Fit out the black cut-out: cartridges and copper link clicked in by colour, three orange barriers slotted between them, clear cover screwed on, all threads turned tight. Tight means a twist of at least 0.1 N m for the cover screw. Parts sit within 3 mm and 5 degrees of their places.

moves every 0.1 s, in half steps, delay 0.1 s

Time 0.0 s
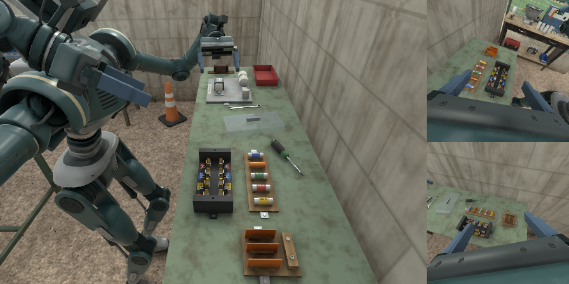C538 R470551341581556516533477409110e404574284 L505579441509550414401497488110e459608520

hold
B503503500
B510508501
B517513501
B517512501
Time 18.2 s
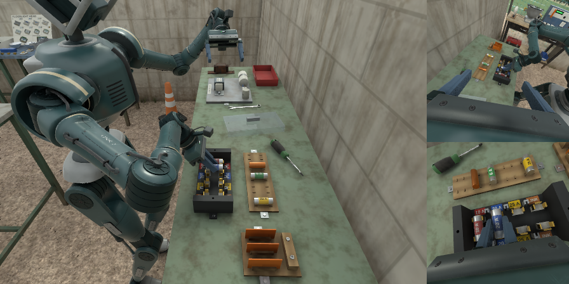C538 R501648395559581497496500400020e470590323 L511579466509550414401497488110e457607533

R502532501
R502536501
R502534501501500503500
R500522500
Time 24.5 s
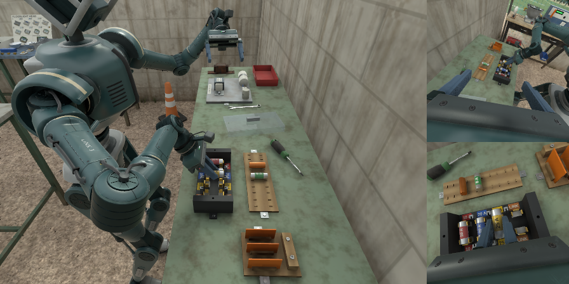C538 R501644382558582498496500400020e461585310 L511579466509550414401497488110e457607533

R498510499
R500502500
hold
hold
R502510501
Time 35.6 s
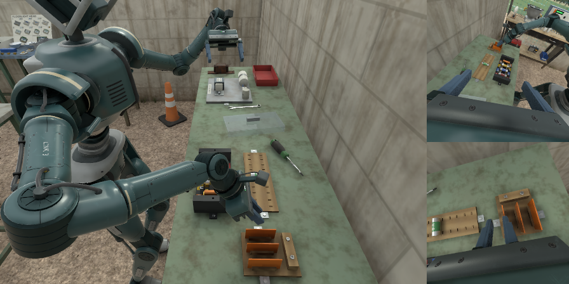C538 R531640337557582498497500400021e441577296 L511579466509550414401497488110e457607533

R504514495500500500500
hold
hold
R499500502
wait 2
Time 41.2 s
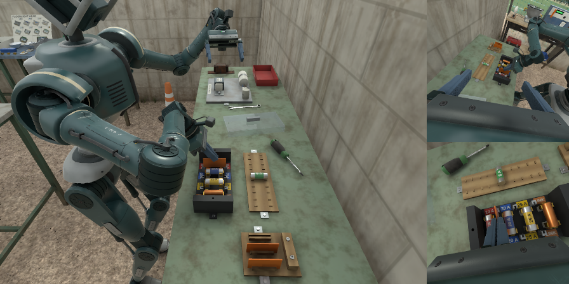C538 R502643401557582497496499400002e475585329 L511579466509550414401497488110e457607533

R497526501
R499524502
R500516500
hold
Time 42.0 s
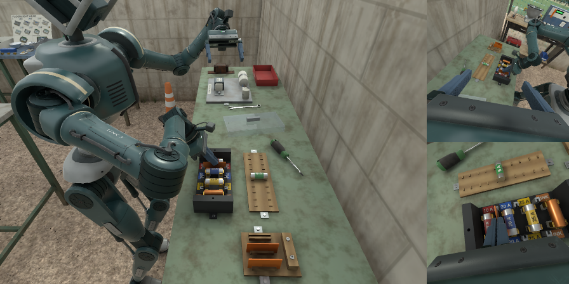C538 R502648401557582497496499400002e475588329 L511579466509550414401497488110e457607533

hold
R500498500
R500492500e501490496
R502480501e503484499
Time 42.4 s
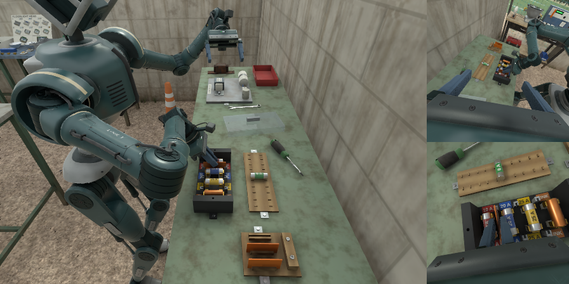C538 R501648401556582497496499400013e475588329 L511579466509550414401497488110e457607533

R502462501e503476497
R503450493500500500509e498472489
R514454463e479468458
R529468430e458470431
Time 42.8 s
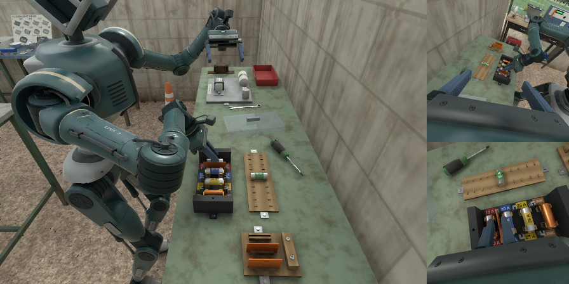C538 R502640400556583498497499400020e475584328 L511579466509550414401497488110e457607533

R538484405e438474410
R541496398e428482413
R541502396e426488425
R541504396e425492433
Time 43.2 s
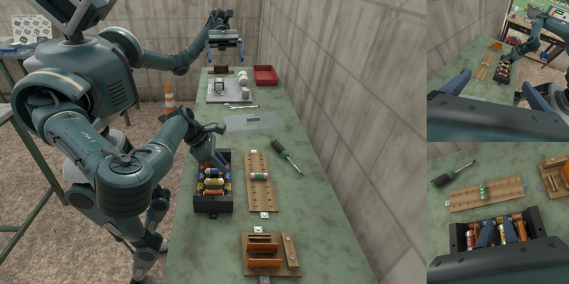C538 R510637381556583498496500400022e464579312 L511579466509550414401497488110e457607533

R542504394e428488443
R542504394501500498500
R544502395
R542504394
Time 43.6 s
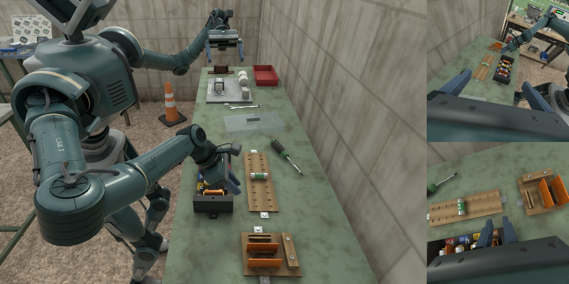C538 R518638359557582498497500400022e449577300 L511579466509550414401497488110e457607533

R542502394
R541504396
R541504398
R538506405498502499500
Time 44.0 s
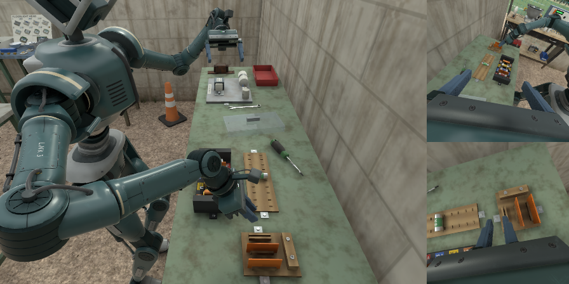C538 R527639337557582498497500400022e438576294 L511579466509550414401497488110e457607533

R527514433e495494496
R515522467e500496500
R506518489
hold
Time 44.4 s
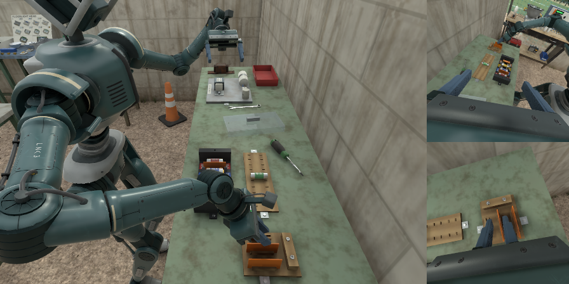C538 R532642325557582497496499400022e436576294 L511579466509550414401497488110e457607533

hold
hold
hold
R498512499500498500500
R497526501
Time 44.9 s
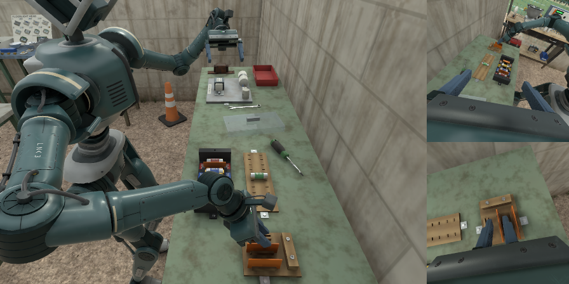C538 R532642325557582497496499400022e436576294 L511579466509550414401497488110e457607533

R497532501500498500500
R499528502
R500518500
hold
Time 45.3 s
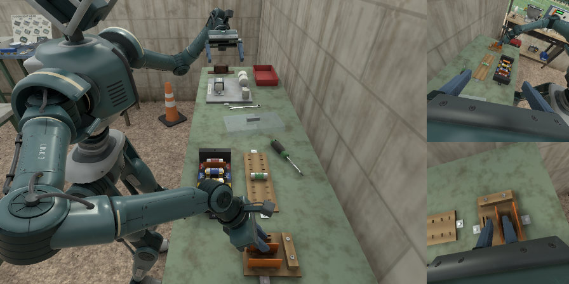C538 R532648325557582498497499400022e437578294 L511579466509550414401497488110e457607533

hold
R500498500500500500478
hold
hold
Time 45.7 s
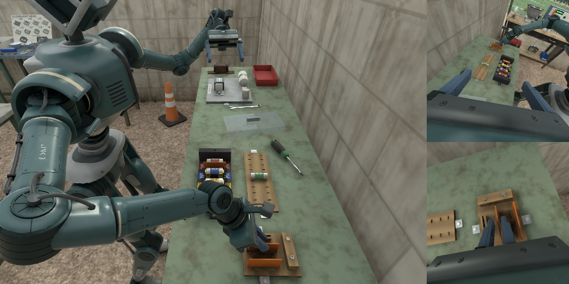C538 R531649325557582498497499400011e437578294 L511579466509550414401497488110e457607533

hold
hold
hold
R500492500
R501482498
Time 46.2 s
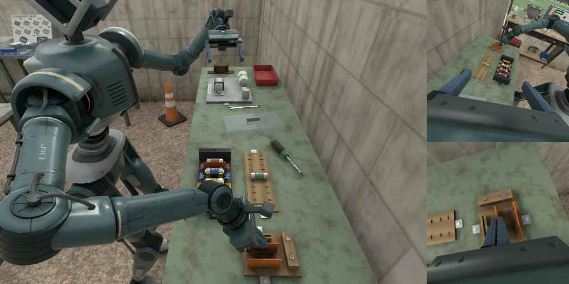C538 R531648325557582498497499400002e437578294 L511579466509550414401497488110e457607533

R501466498
R499452504
R489438524
R479434545
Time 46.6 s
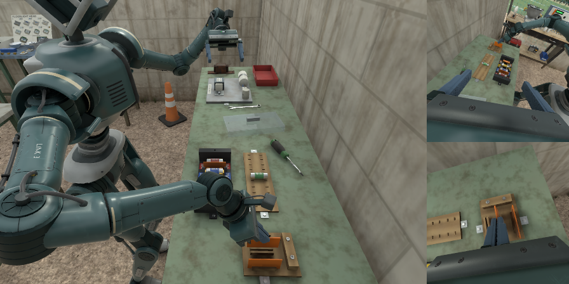C538 R531641326557582498497499400002e436577294 L511579466509550414401497488110e457607533

R467456571
R459484587
R454500598e529496509
R453500598
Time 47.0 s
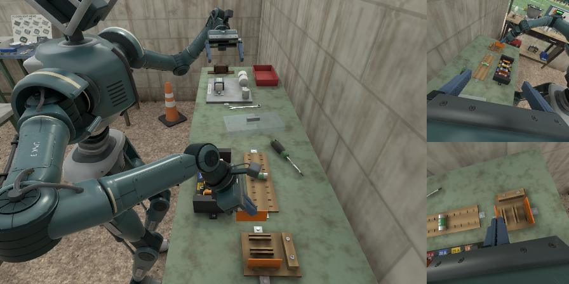C538 R524633341557582498497499400002e436575294 L511579466509550414401497488110e457607533

R453498596
R453502596
R454502598
R454500598500502500500e568504541
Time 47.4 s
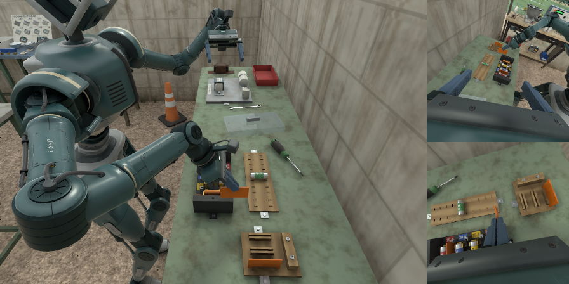C538 R514633361557582498497499400002e444575297 L511579466509550414401497488110e457607533

R453498596e575498552
R454502594
R459512585
R467520571
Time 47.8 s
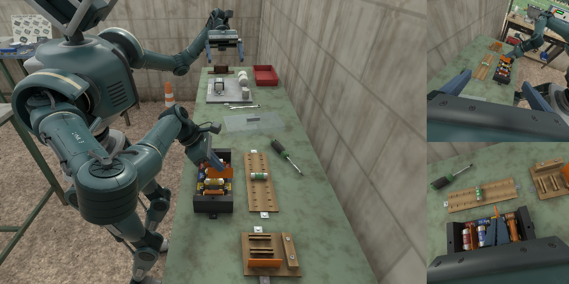C538 R505633381558582497496499400002e459576308 L511579466509550414401497488110e457607533

R479528544
R490530520
R496522505
hold
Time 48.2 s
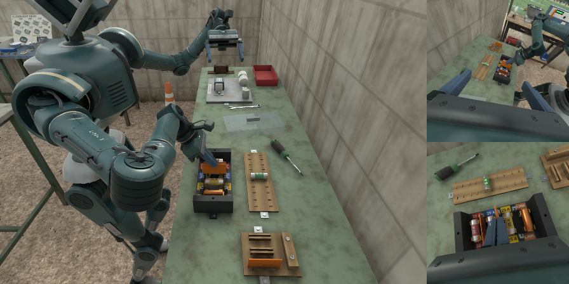C538 R501639389557582497496499400002e467581317 L511579466509550414401497488110e457607533

R500500500
hold
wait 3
R500506500
R501514498502498501500
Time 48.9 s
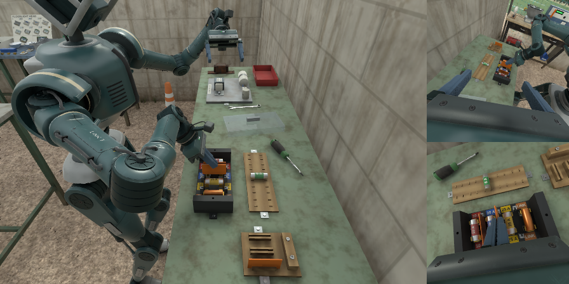C538 R501639389558582497496499400002e467581317 L511579466509550414401497488110e457607533

R501518498
R501516498
R499510502
hold
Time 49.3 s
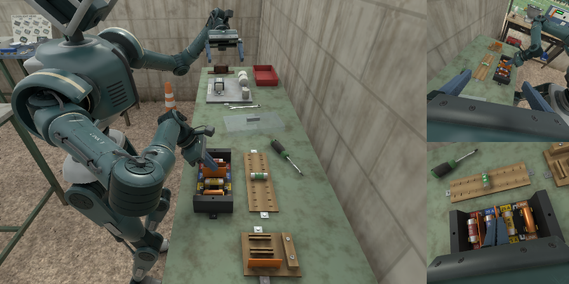C538 R501642388558582498497500400002e467583316 L511579466509550414401497488110e457607533

hold
R498504499
hold
R497498501499500502500
R497494501
R497498501
R497506501e502496501
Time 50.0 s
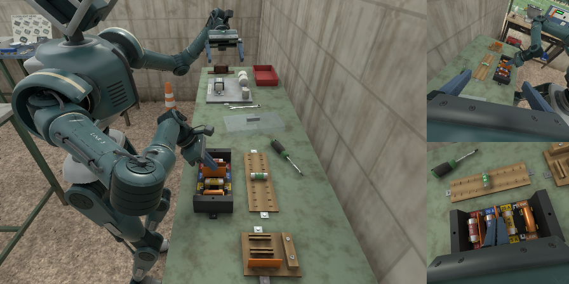C538 R501642389557582498497500400002e467583316 L511579466509550414401497488110e457607533

hold
R500504500
hold
hold
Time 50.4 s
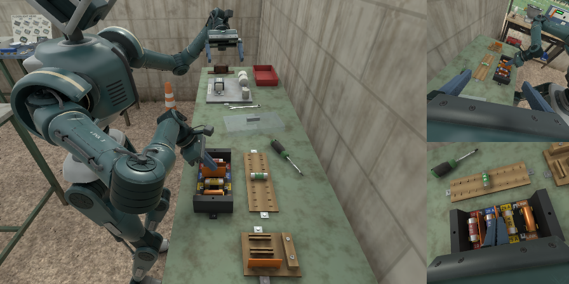C538 R501642389557582498497500400002e467582317 L511579466509550414401497488110e457607533

R502498501
R502494501
R503498499
R500506500
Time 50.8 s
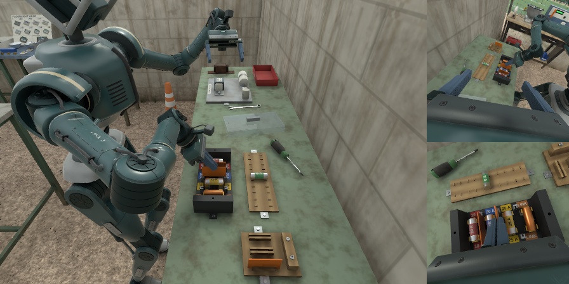C538 R501642389557582498497500400002e467582317 L511579466509550414401497488110e457607533

R500508500
hold
hold
hold
R500510500
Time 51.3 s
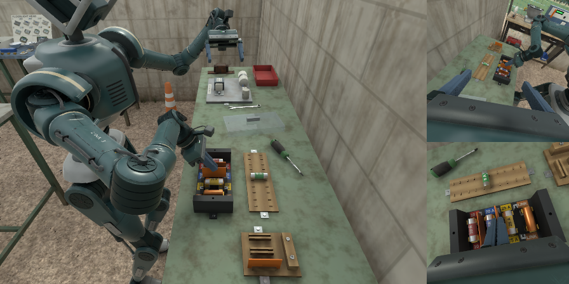C538 R501643389557582498497500400002e467583317 L511579466509550414401497488110e457607533

R500520500
R500526500
R500524500
R500516500
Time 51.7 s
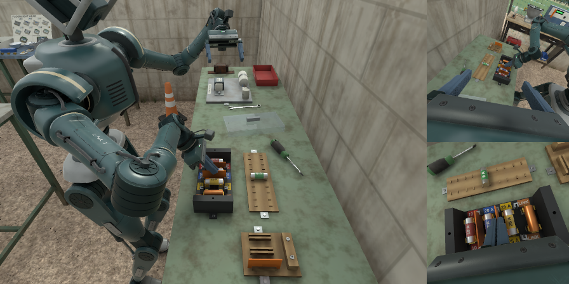C538 R501647389557582498497499400002e467585317 L511579466509550414401497488110e457607533

hold
hold
R500502500500500500511
hold
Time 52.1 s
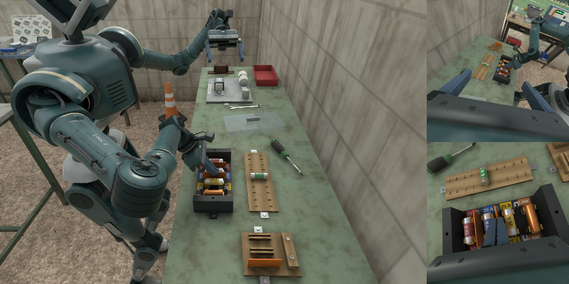C538 R501648389557582498497499400002e467586317 L511579466509550414401497488110e457607533

hold
R500500500
R500496500
R500488500
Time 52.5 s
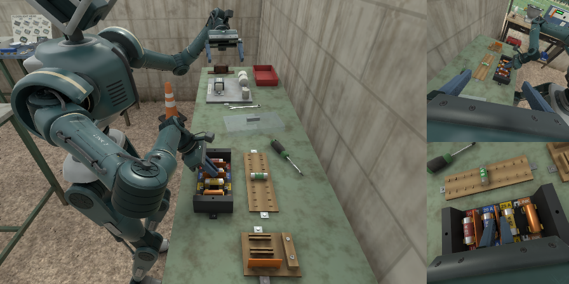C538 R501648389557582498497499400013e467586317 L511579466509550414401497488110e457607533

R500472500
R500454500
R510450480500500500509e486466480
R524460447e461462455
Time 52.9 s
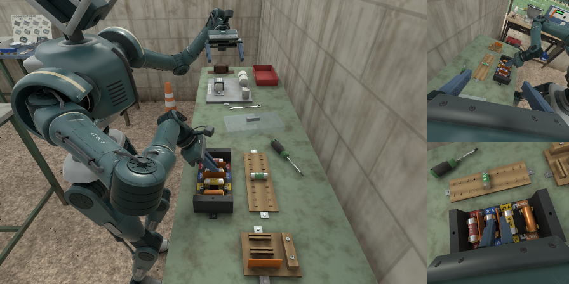C538 R501641389558582498497500400013e467583317 L511579466509550414401497488110e457607533

R533476418
R539492403
R543500398
R543504397
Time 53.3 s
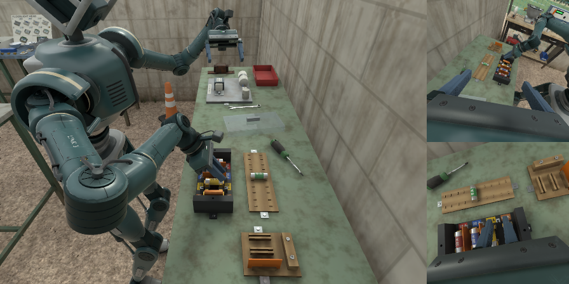C538 R508637372557582498497500400022e456577305 L511579466509550414401497488110e457607533

R543502397e430488459
R543502398
R543502398
R543504398498502499500
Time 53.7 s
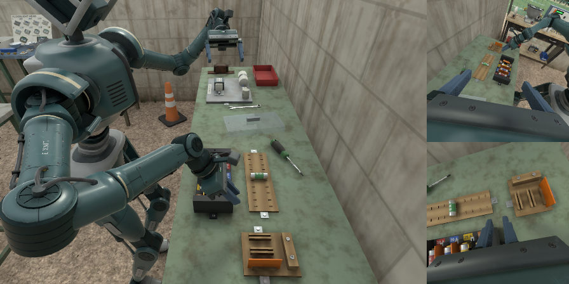C538 R517638350557582498497500400022e441576296 L511579466509550414401497488110e457607533

R543504397
R543504397
R541504398
R539504402e489494494
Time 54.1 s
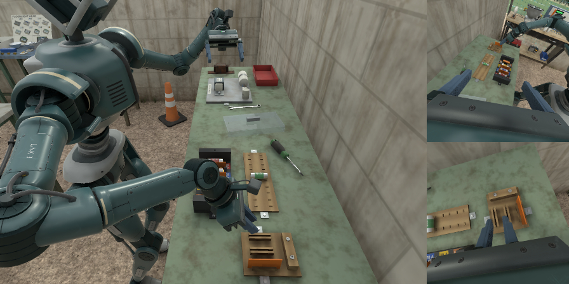C538 R526638329557582497496499400022e433576292 L511579466509550414401497488110e457607533

R531510422
R520520452
R507524481
hold
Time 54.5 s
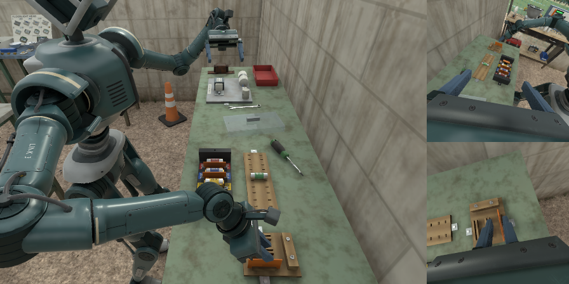C538 R531641315557582497496499400022e432575292 L511579466509550414401497488110e457607533

R500504500
hold
hold
hold
R501512503501500498500
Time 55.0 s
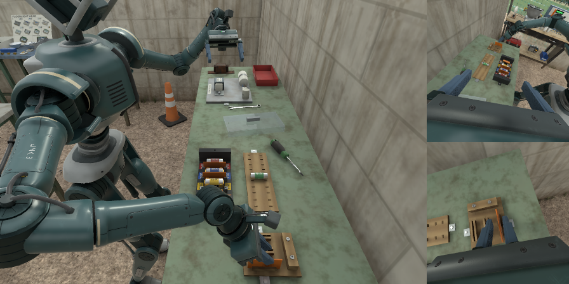C538 R531642315557582497496499400022e432576292 L511579466509550414401497488110e457607533

R501526503
R499532502
R498528499
R498516499
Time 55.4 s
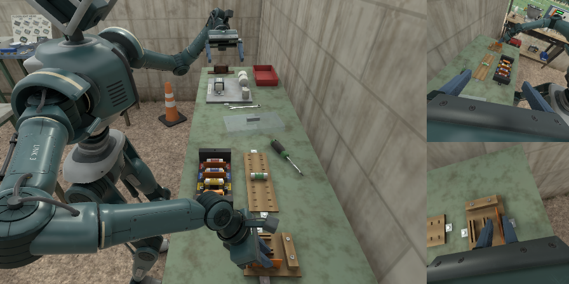C538 R531647315558581497496499400022e433577293 L511579466509550414401497488110e457607533

R500506500
hold
R500500500500498500478
hold
hold
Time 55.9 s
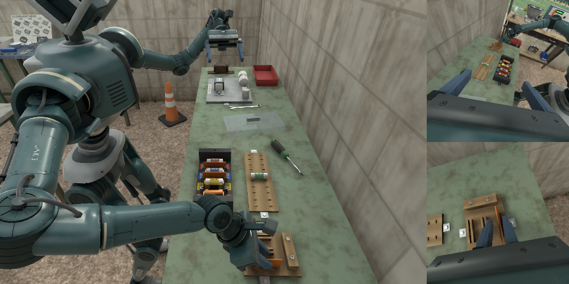C538 R531649315558581497497499400017e434578293 L511579466509550414401497488110e457607533

hold
hold
hold
R500492500
R500482500
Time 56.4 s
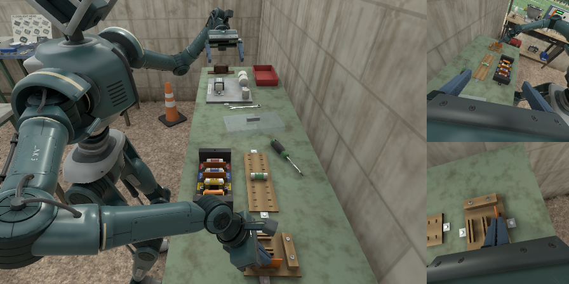C538 R531649315558581498497499400002e433578293 L511579466509550414401497488110e457607533

R500466500
R499450504
R488436525
R473436554
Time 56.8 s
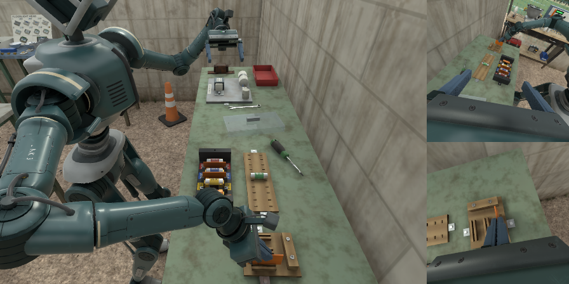C538 R531642315558581498497499400002e432576292 L511579466509550414401497488110e457607533

R461456581
R453484598e508494501
R447500606e520496503
R447502606e531496509
